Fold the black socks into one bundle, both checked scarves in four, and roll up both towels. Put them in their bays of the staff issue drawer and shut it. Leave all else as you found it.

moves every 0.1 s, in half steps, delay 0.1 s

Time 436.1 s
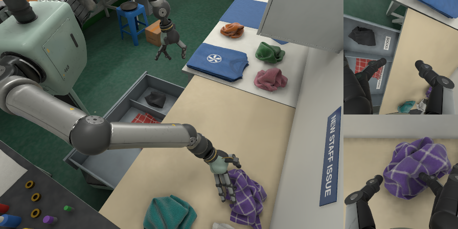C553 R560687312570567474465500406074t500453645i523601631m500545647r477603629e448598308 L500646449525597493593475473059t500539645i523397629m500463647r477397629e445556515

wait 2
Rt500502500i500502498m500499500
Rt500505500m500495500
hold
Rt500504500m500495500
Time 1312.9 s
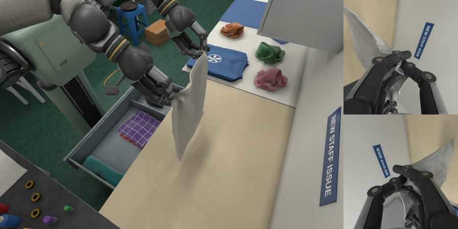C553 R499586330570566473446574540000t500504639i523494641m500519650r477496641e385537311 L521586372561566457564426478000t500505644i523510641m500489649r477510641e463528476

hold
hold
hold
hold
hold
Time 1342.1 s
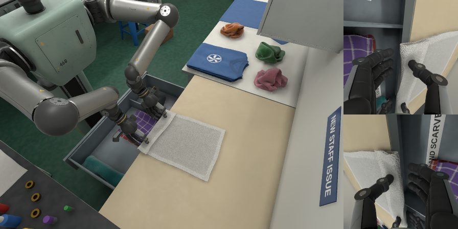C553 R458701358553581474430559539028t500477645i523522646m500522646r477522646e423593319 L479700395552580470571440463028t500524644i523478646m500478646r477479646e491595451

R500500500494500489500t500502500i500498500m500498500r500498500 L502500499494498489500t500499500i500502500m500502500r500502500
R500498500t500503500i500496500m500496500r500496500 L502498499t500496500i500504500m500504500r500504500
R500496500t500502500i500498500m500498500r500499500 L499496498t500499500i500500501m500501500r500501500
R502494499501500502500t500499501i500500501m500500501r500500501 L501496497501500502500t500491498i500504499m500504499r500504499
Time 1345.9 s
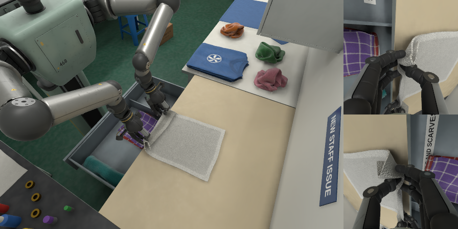C553 R462691355534593485419537544002t500492643i523499643m500512647r477503644e415582309 L483690392532593480582463457002t500507642i523500642m500487647r477498644e492585461

R506490495510500519500m500482493e493488495 L506488499510500519500
R506490495510500519500r500493497 L505488497510500519500
R506490495510500519500 L506490499511500521500t500483491i500503499
R506490495511500521500 L508490498511500521500r500506497
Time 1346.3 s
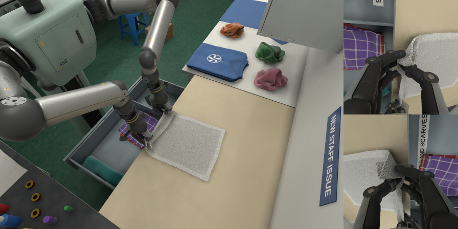C553 R464688355520598492414521547002t500493643i523498643m500513648r477503644e413579308 L484688391518598488586478455002t500507642i523500642m500487647r477497644e492583462

R505492493511498521500 L507490496510500519500
R505492493511498521500t500519489 L507490496512500519500
R504492495510500519500 L508492498513500520500
R504492495508500520500 L508492498511500521500r500507497
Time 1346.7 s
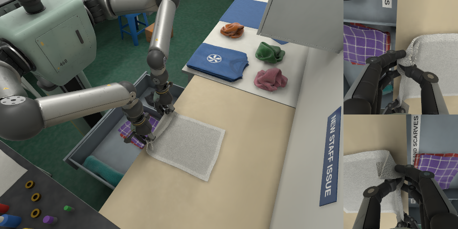C553 R465687354505600501412504547002t500493643i523498643m500513648r477503644e413579309 L486686391503600496588496453002t500506642i523501642m500486647r477497644e492582460

R506494495509500522500t500519489 L508492498510500519500
R505494493511500521500 L508492498510500519500t500483491e493498465
R505494493511500521500 L508494498511500521500m500518493
R502496495507500514500 L505494497507500514500
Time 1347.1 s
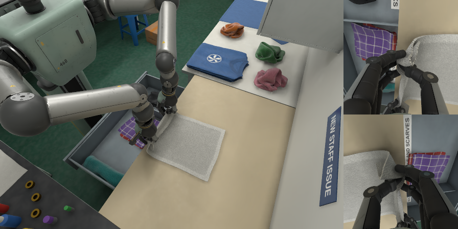C553 R467685353490599509412487546002t500493643i523498643m500513648r477504644e417580312 L488685390487599504587513453002t500505642i523501642m500486648r477497644e491582455

Li500503499
hold
R496498500498500501500 L498498505502500499500
hold
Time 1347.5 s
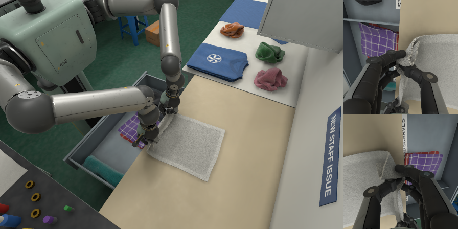C553 R468684353483598512413480545002t500494643i523498643m500513648r477504645e418580314 L488684389481598507586520453002t500505642i523501643m500486648r477497644e490582451

L499500503
R498502496501500502500 L499502503
R500504496504500507500 L503504501505500506500
R504508495505500513500 L508506498508500511500
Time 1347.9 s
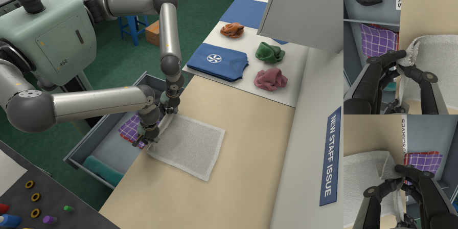C553 R468684353483598513413479545002t500494643i523498643m500513648r477504645e419581314 L488684389480598507586521453002t500505642i523501643m500486648r477497644e490582451

R507510492507500517500 L510508497508500516500
R507510492509500518500 L509510500509500518500e483510446
R505510493509500518500 L507510501511500517500e479508439
R504510495507500517500 L508508498509500513500r500508496e477512440
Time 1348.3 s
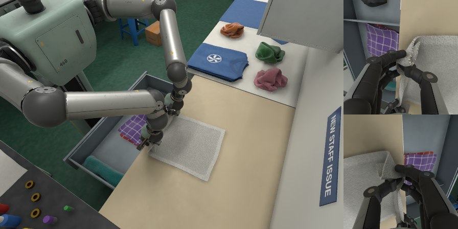C553 R470686351472594518416467543002t500494643i523498643m500514648r477504645e424584320 L490686388469594513583533455002t500505642i523501643m500485648r477497645e488584443

R504508495504500512500 L507508496506500511500e480516449
R504510495504500507500 L506510499504500507500
R502512495503500505500 L504510500505500504500
R503512496501500506500 L504512500505500504500
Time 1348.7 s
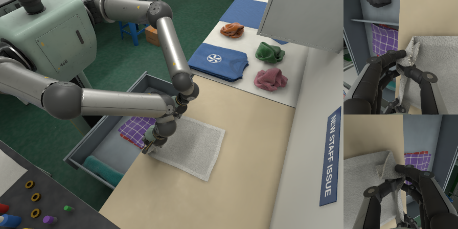C553 R471688351464590522420457541002t500494643i523498643m500514648r477504645e429588329 L492687387461590518579542456002t500504642i523501643m500485648r477497645e484586433

R501512497501500506500 L504512500504500503500
R501512497502500504500 L504512503502500504500m500520492
R498510496 L501510502
R499510498 L501510502
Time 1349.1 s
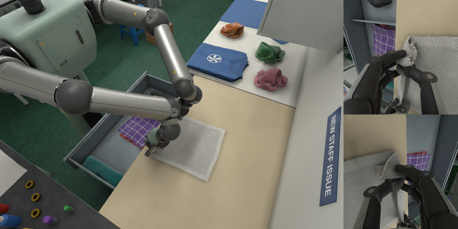C553 R473690350460588524421454540002t500494643i523498643m500514648r477504645e432591335 L493690387458589519577546457001t500504642i523501643m500485648r477497645e481590427

R496510497497500499500 L499510503501500497500
R496510497 L500512504
R497510499 L500512504
R497512499499500498500 L499510503501500497500
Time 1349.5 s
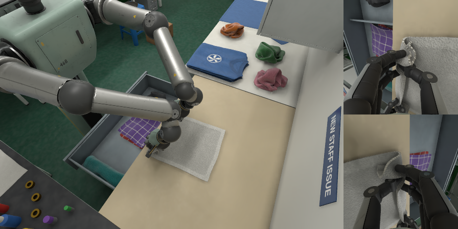C553 R473692350460589524421454541002t500494643i523498643m500514648r477504645e432593336 L493692386458589519578546457001t500504642i523501643m500485648r477497645e480592426

hold
L497502504499500498500
hold
hold
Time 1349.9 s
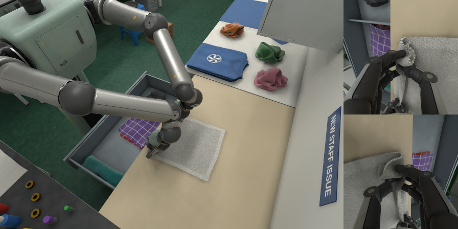C553 R474694350461589524421454540002t500494643i523498643m500514648r477504645e432594336 L494693386459589519578545457001t500504642i523501643m500485648r477497645e480592426

R495502498495500496500t500516491i500499499m500482493r500494497 L498500505500500496500t500486492i500502499m500518493r500507497
R496500497494500492500t500514493i500500499m500483494r500495498 L498500505497500490500t500488494i500501500m500517494r500506498
R498500496493500486500t500510495i500503501m500486495r500497499 L498500505494500485500t500492496i500498501m500514495r500503499
R499500498488500481500t500501500i500508503m500492497r500502501 L500500504491500482500t500501500i500493502m500509497r500498500
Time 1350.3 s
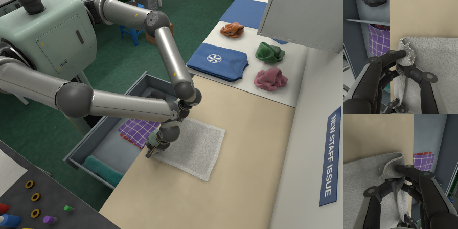C553 R474694349464591522419458541002t500494643i523498643m500514648r477504645e431593333 L494693386462591518579542456002t500505642i523501643m500485648r477496645e482591429

R499498498488502481500t500495502i500511504m500496498r500506502 L499500503490500481500t500507502i500489503m500504498r500494501
R499498498490502481500t500495502i500510503 L499500503490498481500t500507503i500490503m500505498
R501500497491500482500t500493501i500509502m500497498r500506501 L501500502491498482500t500508503i500490503m500504498r500493502
R502498499491500482500t500495501i500504501m500497498 L501500502491500482500t500507502i500495501m500503498r500494501
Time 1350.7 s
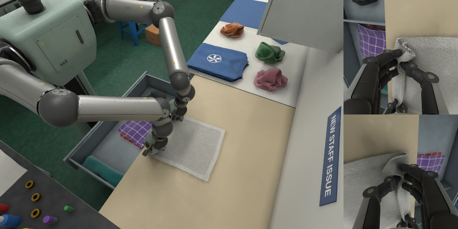C553 R474694349476596515415472545005t500490645i523508646m500513648r477509646e425589322 L494694386474596511584528454005t500509644i523492646m500487648r477492646e487588440

R503498501491500482500t500494500i500503500m500500498r500506500 L500500500491500482500t500507501i500497500m500501498r500493501
R502498499491500482500t500497500i500501500m500500499 L500500500491500482500
R502498499491500482500t500498500i500503500m500503499r500506500 L500500500492500484500t500502500i500498500m500497500r500494501
R502498499492500484500m500503500 L502500499493500486500t500500499r500495500
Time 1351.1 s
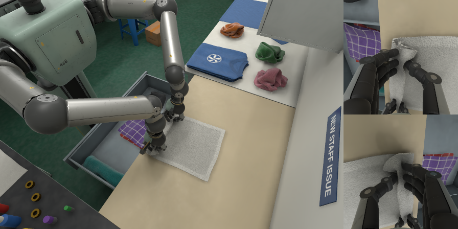C553 R475694348489599509412486546010t500484645i523512647m500512646r477514646e421587317 L495694386487599504587514453011t500517646i523487647m500489646r477486647e489586447

R502498499493500486500t500498500i500503500m500504500r500505500 L502500499493500486500t500500499i500497500m500495500r500495500
R502498499493502488500m500504500 L502500499493500486500i500498500m500496500
R502500499493502488500t500497500i500503500m500505500r500504500 L502500499493500488500t500502500i500497500m500494501r500495501
R502500499494500489500 L502500499494500489500i500497500m500495501
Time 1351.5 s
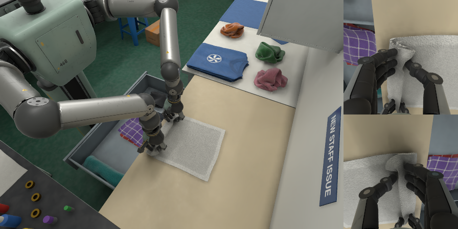C553 R476694348499600503412498547015t500483645i523515647m500516646r477519646e419586313 L496694385497600499588502453015t500517645i523484647m500485645r477482646e490585451

R504498498495500491500t500497500i500503500m500504501r500503501 L504500498494500489500t500503500i500496499m500494501r500496500
R504500498495500491500m500503501 L504500498495500491500r500497500
R504500498494500489500t500497500i500503500m500504501r500503501 L503502501494500489500t500503500i500497500m500495501r500496500
R502500499493500488500r500502500 L503502501493500488500t500503500i500497500m500495500
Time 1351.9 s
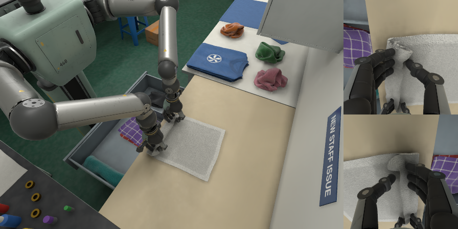C553 R477694347507600499412506547023t500480645i523518647m500521646r477522647e418586312 L497694385504600495588494453022t500520645i523480646m500480646r477478646e491585453

R502500499493500488500t500497500i500503500m500503501r500503500 L502500499494500489500t500503500i500497500m500495500r500497500
R502500499494500489500r500501500 L502502499494500489500t500503500i500497500
R504500498494500489500t500497499i500503499m500503500r500503499 L504502498494500489500t500503500i500497500m500496501r500498500
R505502497494500489500t500498500i500501500m500502500r500501500 L504502500494500489500t500503500m500496501r500498500
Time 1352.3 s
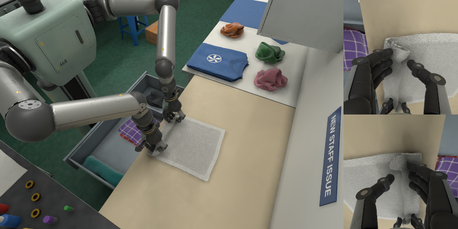C553 R478694347515599495413516547029t500477645i523522647m500524647r477524647e416585310 L498694384513599490587484454029t500523645i523476646m500476646r477475646e491584455

R504502498495500491500t500497500i500503500m500503500r500503500 L504504500497500490500t500503500i500498500m500496501r500498500
R504502498495500491500r500502500 L504506500497498490500
Rm500502500
Ri500501500 Li500501500m500499501r500501501
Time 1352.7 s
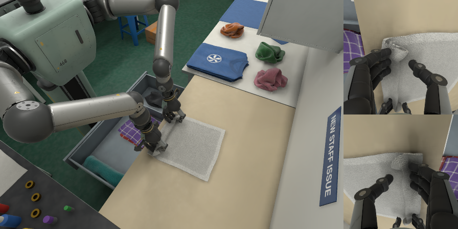C553 R479694347522597492414523546034t500475645i523524647m500526647r477527647e416585310 L499693384519597487586477455036t500526645i523473646m500472647r477472646e491584456

Rt500499500i500501500r500499500 L502506499i500502500m500500501r500502501
Rm500499500 Lm500501501
Rr500498500 Li500503500m500501500r500503500
Lm500501500
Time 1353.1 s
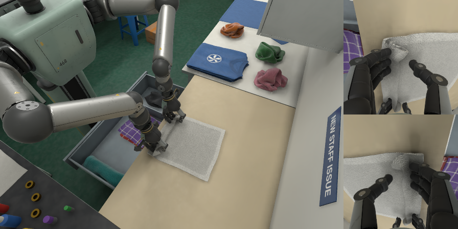C553 R479694347522597491414524546035t500474645i523525647m500527646r477527646e416585310 L499693384520597487586476455035t500526645i523473646m500473647r477473647e491584456

Rr500498500 Lr500503500
Rm500499501
R499500498r500498500 L501502502500500500500i500502501m500500501
R501492497502502504500m500499501 L501496502502500504500
R502488499503500505500t500501500i500499500r500500501 L500490500503500505500m500500501
R500484500504500507500t500500499m500499500r500500501 L500486500503502505500r500501500
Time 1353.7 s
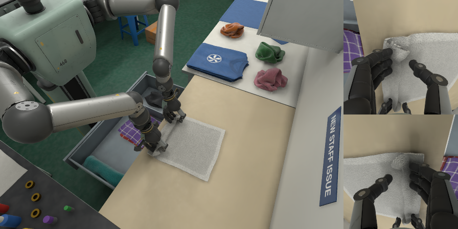C553 R479694346521597492414523546034t500474645i523525647m500526647r477525646e415585310 L499693384519597487586478455033t500526645i523475647m500475647r477476647e491584456

R498482501504500507500t500500499e504484507 L498484501503502505500
R498482501504500507500t500499500r500499500e507488510 L498482501504500507500r500500499
R498482501504500507500 L499482498504500507500i500499500r500499500
R498484501503500505500t500500501 L499482498504500507500i500499499m500500499
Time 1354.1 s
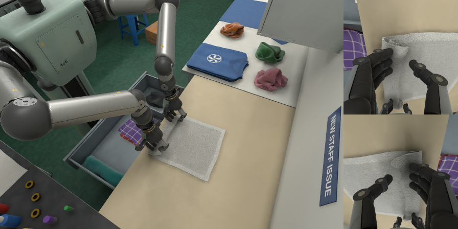C553 R479690346516599495413517547033t500474644i523524647m500525647r477525647e416582310 L499690384514599490587483454034t500526645i523476647m500475647r477476647e491582456

R500484500503500505500 L498484501504500507500m500501499
R500482500504500507500t500501500 L498482501504500507500
R495484503504500507500 L495486503503500505500
R488492507503500505500 L488492507503500505500
